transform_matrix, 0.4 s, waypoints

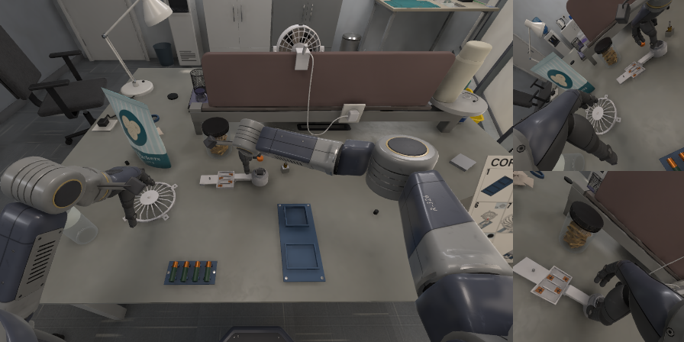R 623 32 89, 0 0 -100, 100 1 0, 46, tips 15 17 124, 23 77 125, 6 77 125, -10 40 66, -21 39 60. L 420 283 171, 0 0 -100, -100 0 0, 96, tips 15 12 123, 21 -106 124, 4 -106 125, -13 -107 122, -28 -104 102. Base. Head 0 48. Camera 112 0 625, 67 0 -75, 0 -100 0
right matrix: -0.006 1.000 -0.004 0.623 1.000 0.006 -0.002 0.032 -0.002 -0.004 -1.000 0.089; gripper: 0.046; thumb: 0.015 0.017 0.124; index: 0.023 0.077 0.125; middle: 0.006 0.077 0.125; ring: -0.010 0.040 0.066; little: -0.021 0.039 0.060
left matrix: -0.001 -1.000 -0.002 0.420 -1.000 0.001 0.001 0.283 -0.001 0.002 -1.000 0.171; gripper: 0.096; thumb: 0.015 0.012 0.123; index: 0.021 -0.106 0.124; middle: 0.004 -0.106 0.125; ring: -0.013 -0.107 0.122; little: -0.028 -0.104 0.102
base: 0.000 0.000 0.000
head: 0.001 0.839

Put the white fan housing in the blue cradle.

right matrix: -0.024 1.000 0.001 0.624 1.000 0.024 0.002 0.040 0.002 0.001 -1.000 0.024; thumb: 0.015 0.016 0.124
left matrix: 0.000 -1.000 -0.003 0.420 -1.000 0.000 -0.003 0.286 0.003 0.003 -1.000 0.170
